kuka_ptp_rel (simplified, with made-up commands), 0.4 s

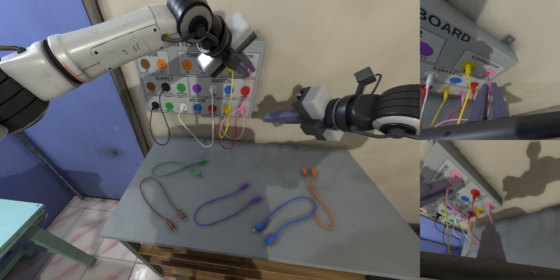R joints 101 70 -94 126 -118 42 96, 552 -181 257, 75 42 -51, -8 -71 -70, 0. L joints 102 13 -80 77 -109 51 86, 648 -116 366, 64 -58 -50, -8 -70 71, 10. Torso joints 303. Base. Head 0 40. Camera 155 0 502, 77 0 -64, 0 -100 0

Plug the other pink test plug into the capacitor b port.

L: PTP_REL {A1 0.03, A2 -0.14, A3 0.06, A4 -0.38, A5 0.19, A6 -0.01, A7 -0.31}
L: GRIP(0.0)
